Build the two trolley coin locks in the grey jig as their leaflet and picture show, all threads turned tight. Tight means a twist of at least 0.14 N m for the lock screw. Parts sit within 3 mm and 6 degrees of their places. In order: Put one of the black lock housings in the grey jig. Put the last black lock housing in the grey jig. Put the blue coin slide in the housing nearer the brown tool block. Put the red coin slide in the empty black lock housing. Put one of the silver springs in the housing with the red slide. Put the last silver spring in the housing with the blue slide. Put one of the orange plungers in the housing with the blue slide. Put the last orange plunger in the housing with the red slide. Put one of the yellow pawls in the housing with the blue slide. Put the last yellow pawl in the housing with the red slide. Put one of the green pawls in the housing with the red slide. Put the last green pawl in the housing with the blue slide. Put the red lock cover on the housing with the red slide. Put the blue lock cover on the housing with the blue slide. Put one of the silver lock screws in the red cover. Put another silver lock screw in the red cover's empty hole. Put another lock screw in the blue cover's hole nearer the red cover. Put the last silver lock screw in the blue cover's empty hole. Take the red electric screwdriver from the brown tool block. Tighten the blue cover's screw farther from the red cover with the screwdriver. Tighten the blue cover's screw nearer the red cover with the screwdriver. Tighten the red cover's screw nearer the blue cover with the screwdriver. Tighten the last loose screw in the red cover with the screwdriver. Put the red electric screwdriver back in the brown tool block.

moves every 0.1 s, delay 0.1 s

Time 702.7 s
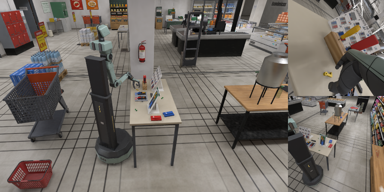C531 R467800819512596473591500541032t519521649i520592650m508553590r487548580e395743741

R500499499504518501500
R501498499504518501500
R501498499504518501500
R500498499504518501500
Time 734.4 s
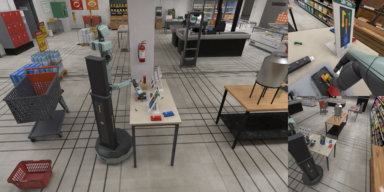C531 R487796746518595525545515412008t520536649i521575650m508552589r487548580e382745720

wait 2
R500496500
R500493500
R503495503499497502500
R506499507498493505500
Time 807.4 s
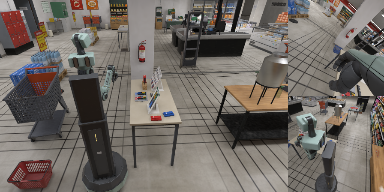C531 R397730733500600501508499600042t519525648i531587650m508587649r487549580e377735648

hold
hold
R500499499
hold
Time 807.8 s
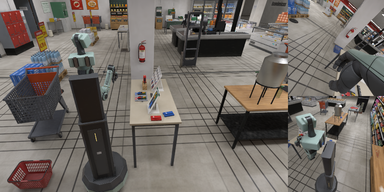C531 R397730734500600500508500600042t519525648i531587650m508587649r487549580e377735648

hold
hold
B499500501
B494500504
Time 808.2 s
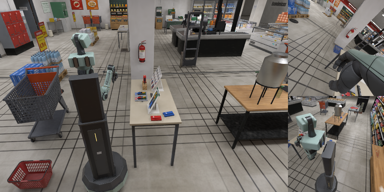C531 R396730734500600501508499600042t519525648i531587650m508587649r487549580e377735648

B486500511
B477500517
B468500521
R500498497 B461499526
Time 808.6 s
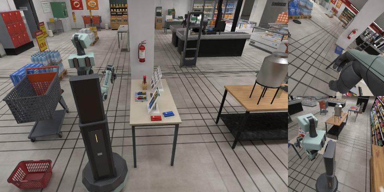C531 R392730730500600500504500600042t519525648i531587650m508587649r487549580e376735643

B455499533
B450499537
B445498542
R500500499 B442498546
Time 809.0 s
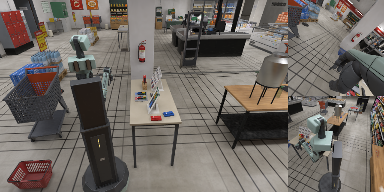C531 R383730713500600500494500600042t519525648i531587650m508587649r487549580e377735625

B440498546
B440498547
B441498548
R500500501 B443498546
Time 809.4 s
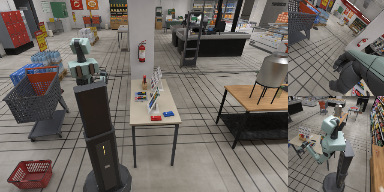C531 R372730685500600501478499597042t519525648i531587650m508587649r487549580e380735595

B447498543
B453498538
B458499533
B465499527
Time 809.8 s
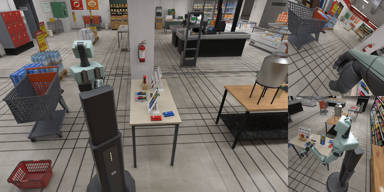C531 R367729666500600501466499594042t519525648i531587650m508587649r487549580e384735580

R500501502 B473499522
R500501502 B482499515
R500501502 B490500507
B497500502
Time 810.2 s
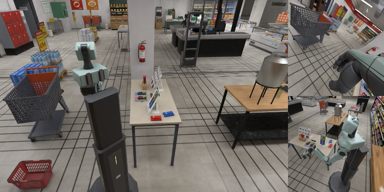C531 R366729654499600501460499592042t519525648i531587650m508587649r487549580e388735570

B501500497
B501500491
B500500484
B500500478
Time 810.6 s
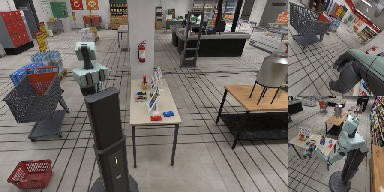C531 R368730655500600500461500592042t519525648i531587650m508587649r487549580e390735569

R502499499 B500500472
B500500466
R500501501 B500500461
B500500457
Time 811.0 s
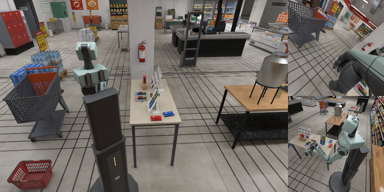C531 R381729657500600500469499595042t519525648i531587650m508587649r487549580e395735571

B500500452
R501499499 B500500448
B500500444
B500500441
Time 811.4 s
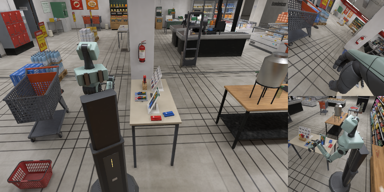C531 R402730659500600500484500599042t519525648i531587650m508587649r487549580e404735572

B500500438
B500500436
R501500500 B500500434
B500500432
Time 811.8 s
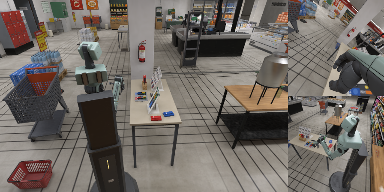C531 R431730658500600500502500600042t519525648i531587650m508587649r487549580e416735571

B500500432
B499500432
B499500432
B500500432
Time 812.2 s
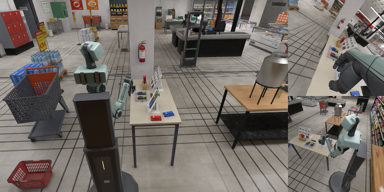C531 R465730648500600501526500597042t519525648i531587650m508587649r487549580e432735567

B500500433
B500500435
B500500438
R499500500 B500500441
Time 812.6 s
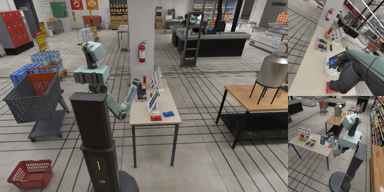C531 R492730633500600501545500589042t519525648i531587650m508587649r487549580e443735561

B500500443
B500500446
B500500451
B500500456
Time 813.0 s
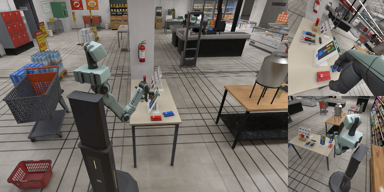C531 R510730619500600501558499581042t519525648i531587650m508587649r487549580e449735556

B500499460
B500499465
B500499470
R499500501 B499499475
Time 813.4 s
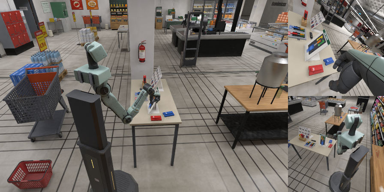C531 R524730604500600501569499573042t519525648i531587650m508587649r487549580e456735549

B499499481
B500499487
R499499501 B500499493
hold
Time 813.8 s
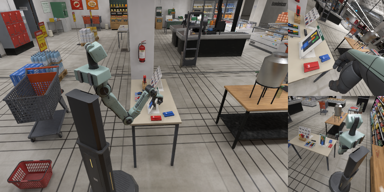C531 R529730598500600501573499569042t519525648i531587650m508587649r487549580e457735547

hold
hold
B500500500
R500502500
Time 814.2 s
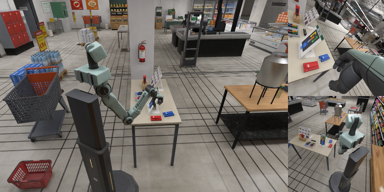C531 R529730598500600501573499569042t519525648i531587650m508587649r487549580e457735547

R500506500e500506500
R500510500e501511500
R500514500e501515500
R500517500e500518500
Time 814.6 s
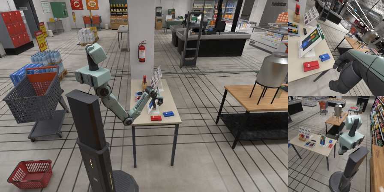C531 R529734598500600501573499569042t519525648i531587650m508587649r487549580e457739547

R500521500e499520500
R500525500e497522499
R500525500e497522498
R500522500e499521499
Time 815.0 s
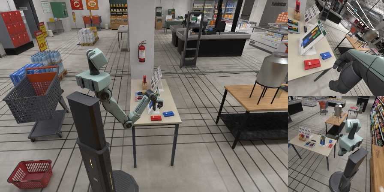C531 R529745598500600501573500569042t519525648i531587650m508587649r487549580e456749547

R500519500e500520500
R500520500e500520500
R500520500e500520500
R499519500e500520500
